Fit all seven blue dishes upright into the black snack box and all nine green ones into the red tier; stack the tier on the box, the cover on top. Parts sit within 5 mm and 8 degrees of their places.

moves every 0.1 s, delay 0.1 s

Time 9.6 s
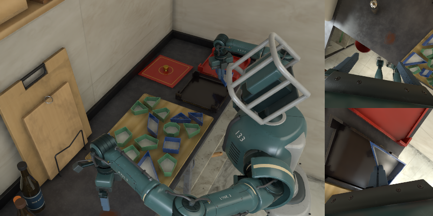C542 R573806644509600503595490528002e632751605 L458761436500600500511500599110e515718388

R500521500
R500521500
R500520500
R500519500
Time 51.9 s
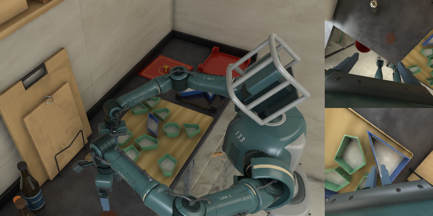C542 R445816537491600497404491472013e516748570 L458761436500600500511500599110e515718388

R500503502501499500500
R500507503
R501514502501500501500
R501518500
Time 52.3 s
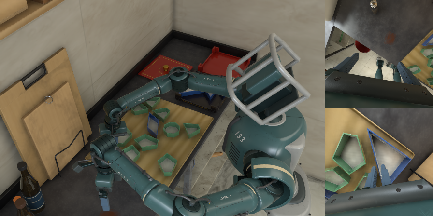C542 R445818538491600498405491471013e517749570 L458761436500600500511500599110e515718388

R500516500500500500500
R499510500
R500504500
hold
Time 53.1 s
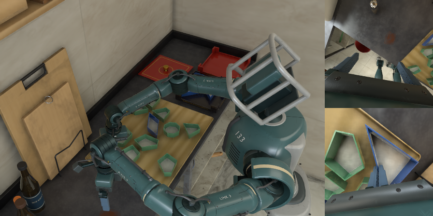C542 R445824538491600498405491471003e517752569 L458761436500600500511500599110e515718388

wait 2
R500495500
R500488500
R501476502500501500500
R505468505500504500500
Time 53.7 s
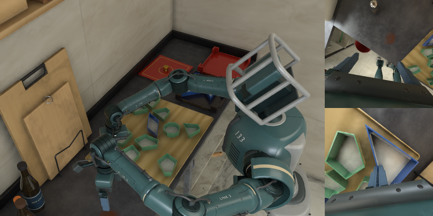C542 R445822538491600498405491471002e517751569 L458761436500600500511500599110e515718388

R515467513500511501500
R527473523500519501500
R538485533500526500500
R544494538499531499500
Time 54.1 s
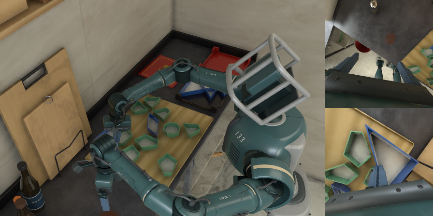C542 R454808545490599500401490492002e525742585 L458761436500600500511500599110e515718388

R547499539499534499500
R548500540500534500500
R549500540500534500500e543496537
R548500540500534499500e544495532
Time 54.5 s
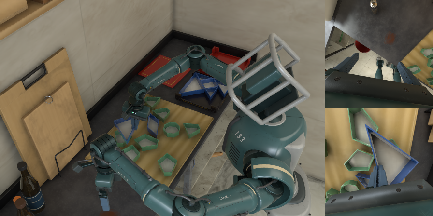C542 R474808562491599504409490540002e542740603 L458761436500600500511500599110e515718388

R548500540500534499500
R548500540500534500500
R549500541500534500500
R549500541500533500500
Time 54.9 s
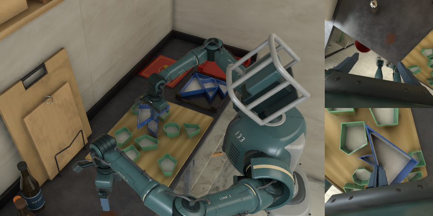C542 R492808577494600507435490575002e557740612 L458761436500600500511500599110e515718388

R548500540500533500500
R548500540500534500500
R548500540500534499500
R548500539500533499500
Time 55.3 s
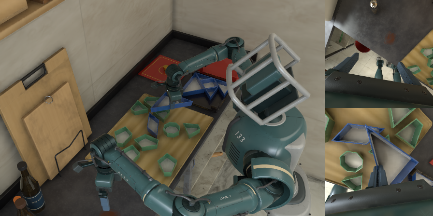C542 R515808596498600509486491599002e588744619 L458761436500600500511500599110e515718388

R548499539501533499500
R547499538501532500500
R539502531500527500500
R530505524500520500500e528507491
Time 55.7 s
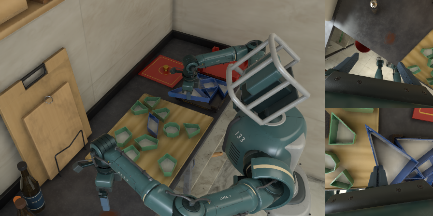C542 R535808612503600509533491594002e610747616 L458761436500600500511500599110e515718388

R517508514501512499500e515506495
R507509506
R501506502500501500500
R500502500
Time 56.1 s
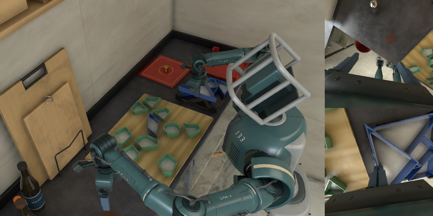C542 R542811618505600508547490588002e614749615 L458761436500600500511500599110e515718388

hold
hold
R500500500
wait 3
R499505499500501499500
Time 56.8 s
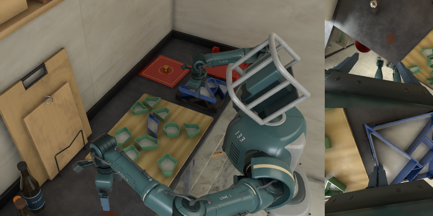C542 R542812618504600508547491588002e614749615 L458761436500600500511500599110e515718388

R499511498
R499518499
R499521500
R500519500
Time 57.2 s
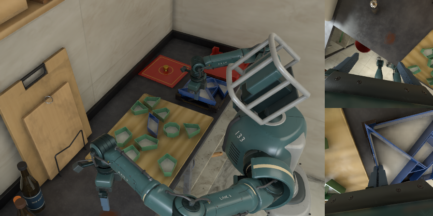C542 R541818617505600508548491587002e612748616 L458761436500600500511500599110e515718388

R500514499
R500507500
hold
hold
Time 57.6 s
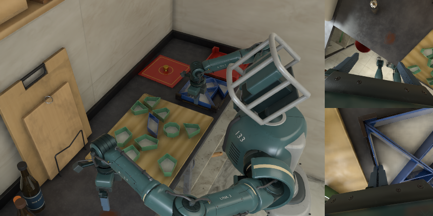C542 R541822617505600508548491587002e611747616 L459761436500600500511500599110e515718388

R500500500
hold
hold
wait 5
R500500500500500500510
